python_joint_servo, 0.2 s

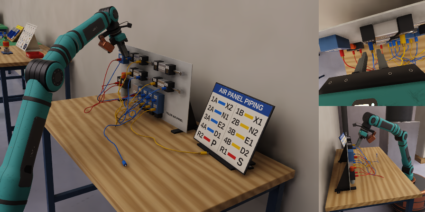R joints -48 24 48 -15 86 -146, 692 612 318, 43 9 -90, 22 -98 0, 28. Base. Camera 193 -1059 617, 38 87 -32, 92 -38 5
arm.servo_j([-0.836, 0.418, 0.845, -0.262, 1.494, -2.554])
arm.gripper.move(0.028)
base.move(0.000, 0.000, 0.000)

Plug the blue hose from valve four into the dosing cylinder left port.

arm.servo_j([-0.857, 0.355, 0.908, -0.282, 1.511, -2.502])
